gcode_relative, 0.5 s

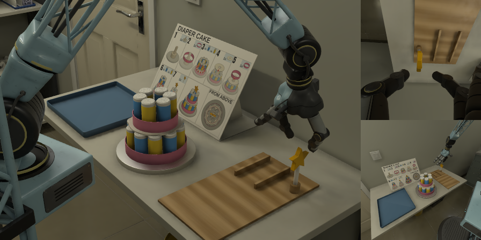R 614 -429 177, 26 -3 -97, 28 96 5, 52, tips 0 -39 176, 30 122 160, 0 37 178, -30 125 157. Base. Camera -499 -827 839, 72 51 -47, 57 -82 0

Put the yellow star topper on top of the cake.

G91 G1 X-3.1 Y-1.5 Z-20.0 A0.0 B0.0 C-1.2 S37.5
M100 (thumb) 0.0 8.8 0.1
M100 (middle) 0.0 -9.5 0.4
